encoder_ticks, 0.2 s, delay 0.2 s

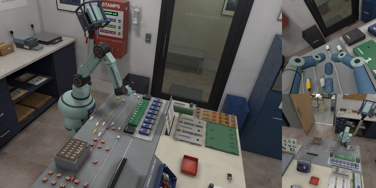R joints 9 21 128 77 66 -12, 383 161 1010, 11 88 -47, 55 -44 -70, 14, tips 0 -17 145, 12 7 145, -12 7 145. Torso joints 274. Base. Camera 880 -1430 2023, -21 82 -53, 95 29 8
2149,2287,3501,2927,2804,1916,14,0,-17,145,12,7,145,-12,7,145,274,0,0,2048

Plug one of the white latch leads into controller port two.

2042,2320,3585,3152,2718,2094,26,0,-21,147,18,10,147,-18,10,147,274,0,0,2048
